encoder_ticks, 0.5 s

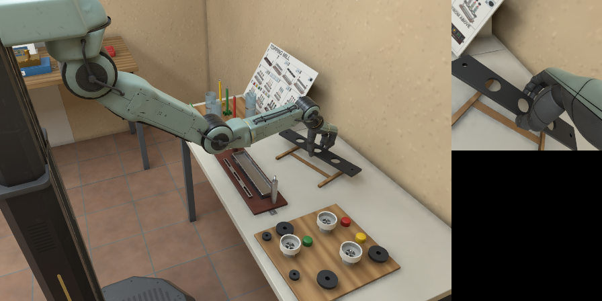R joints -2 43 53 8 -59 -14, 845 74 63, 1 0 -100, 97 24 1, 52, tips 19 20 149, 31 91 150, 8 91 150, -14 49 71. Torso joints 611. Base. Camera 54 -868 898, 32 75 -58, 92 -40 -2
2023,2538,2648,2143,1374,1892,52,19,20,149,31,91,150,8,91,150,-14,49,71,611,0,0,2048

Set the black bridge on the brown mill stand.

2004,2419,2978,2092,1167,1981,38,21,45,144,30,77,148,7,78,147,-14,51,67,611,0,0,2048
